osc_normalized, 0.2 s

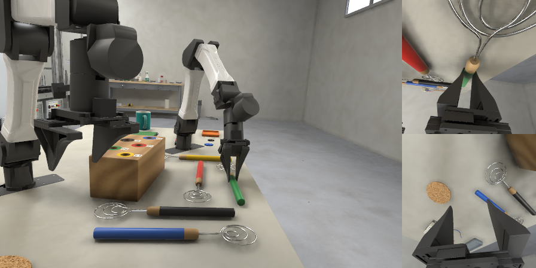R 375 -301 146, 1 -5 -100, -8 100 -5, 75. L 421 131 15, 38 -40 -83, 74 67 2, 19. Camera 835 -511 298, -63 75 -20, 76 65 5

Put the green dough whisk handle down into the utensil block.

[0.000, 0.000, 0.000, 0.000, 0.000, 0.000, -1.00, -0.008, 0.002, 0.007, 0.003, 0.011, -0.003, 0.77]
